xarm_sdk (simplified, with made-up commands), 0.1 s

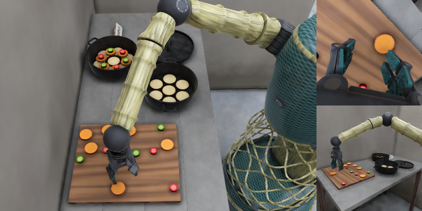R 865 -14 880, -1 0 -100, 100 0 -1, 68. Base. Camera 993 575 1993, -26 -57 -78, -91 42 0
arm.set_servo_cartesian([864.8, -13.5, 880.1, -179.4, 0.2, 89.9])
arm.set_gripper_position(519)
base.move(0.0, 0.0, 0.0)

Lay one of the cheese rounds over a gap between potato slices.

arm.set_servo_cartesian([885.7, -0.5, 873.7, -179.9, 0.4, 88.1])
base.move(0.1, 0.0, 0.0)
